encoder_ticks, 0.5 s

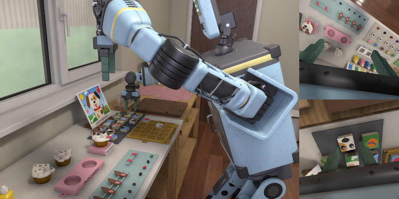R joints 78 65 -60 70 78 -85 -74, 497 -560 45, -1 1 -100, -97 24 1, 46. L joints 138 32 -82 78 109 -115 52, 504 202 437, 0 0 -100, 0 100 0, 110. Torso joints 453. Base. Camera 365 1017 605, 1 -95 -30, -100 -1 2
2931,2790,1363,2850,2936,1078,1211,46,3613,2407,1117,2931,3289,734,2641,110,453,0,0,2048

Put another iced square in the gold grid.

2928,2773,1360,2818,2923,1090,1190,46,3613,2406,1117,2930,3289,734,2641,110,453,0,0,2048
